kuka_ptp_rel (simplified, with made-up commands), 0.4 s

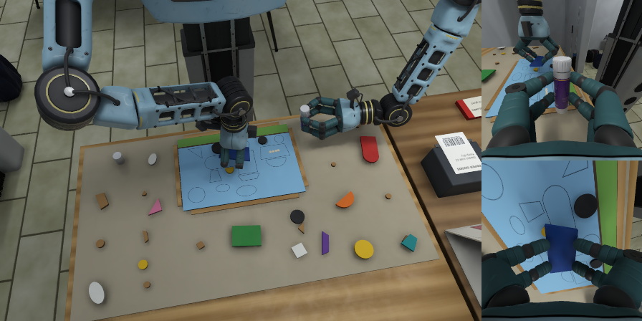R joints 67 15 -116 110 56 -71 -57, 262 -5 48, 1 -1 -100, -96 29 -1, 27, tips 19 -22 109, 19 22 109, -19 22 109, -19 -22 109. L joints 51 67 -122 90 -1 65 111, 216 191 92, -17 -97 -17, -98 18 0, 16, tips 18 16 130, 19 -16 130, -19 -16 130, -19 16 130. Torso joints 800. Base. Camera 723 -53 805, -50 7 -86, 17 99 -2

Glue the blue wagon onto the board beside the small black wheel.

R: PTP_REL {A1 -4.95, A2 -17.06, A3 0.31, A4 -18.55, A5 3.38, A6 0.79, A7 -13.22}
R: GRIP(12.5)
L: PTP_REL {A1 0.04, A2 0.00, A3 0.01, A4 0.14, A5 -0.03, A6 -0.18, A7 0.08}
L: GRIP(1.0)
